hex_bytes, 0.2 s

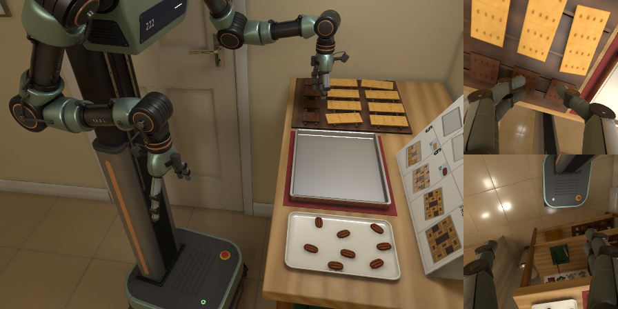R -191 631 647, 0 100 0, 36 0 93, 126, tips 0 -75 146, 12 74 147, -12 74 147. L 269 640 1127, 0 100 0, 9 0 -100, 46, tips 0 32 145, 12 -31 147, -12 -31 147. Base. Camera 728, -4 62 78, 100 6 0

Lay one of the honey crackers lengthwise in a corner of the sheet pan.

80080080080080080000080080080080080080080080080094D9A780480F7FE922A2D800800800800800800800800800800800800
